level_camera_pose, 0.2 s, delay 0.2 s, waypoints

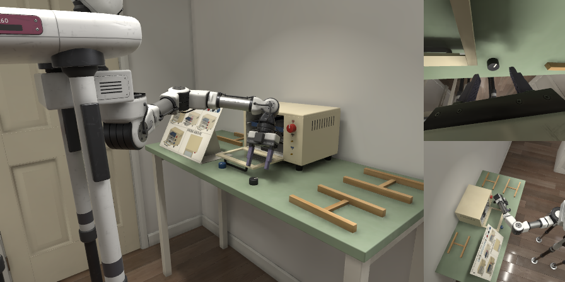R 155 364 1022, -28 88 -38, 80 0 -60, 64. Base. Camera 430, -1 25 97, 100 4 0
R539591506472588462580500440064 B500500500

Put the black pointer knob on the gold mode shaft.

R537595504472588462580499440054
